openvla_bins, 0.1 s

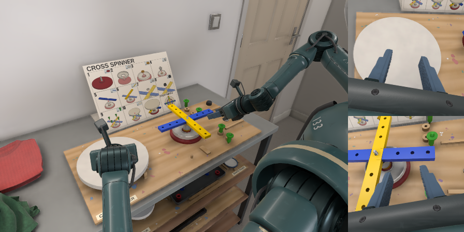R 165 -9 875, -58 21 79, 69 -38 61, 47. L -177 110 643, -26 7 96, 95 -14 27, 47. Base. Camera 588, 3 -84 -54

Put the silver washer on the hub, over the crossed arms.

139 122 138 122 125 119 110 128 128 128 128 128 128 108 128 128 128
